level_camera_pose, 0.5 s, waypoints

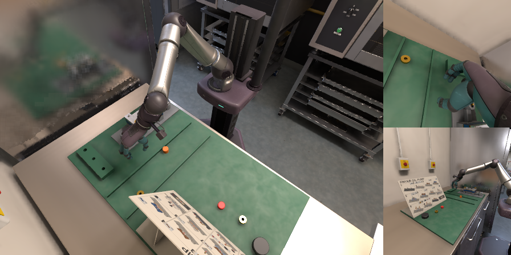R -199 709 416, 1 100 1, -88 1 -48, 46, tips 15 16 124, 24 77 126, 7 77 126, -10 40 66, -21 39 59. Base. Camera 817, 2 79 61, 100 -2 0
R450677354501600501412501452046t500500500i500500500m500500500r500500500l500500500 B500500500

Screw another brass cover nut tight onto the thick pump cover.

R456690318500600500422500437046l500500499
